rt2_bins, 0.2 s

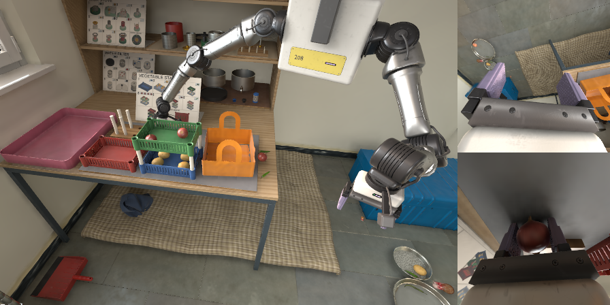R 261 -746 29, 12 -16 -98, 79 61 0, 48. L 550 301 339, 0 0 -100, 0 -100 0, 94. Base. Camera 1043 178 813, -67 -38 -63, -52 85 4

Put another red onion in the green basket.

0 128 129 137 128 128 128 148 128 128 128 128 128 128 0 128 128 128
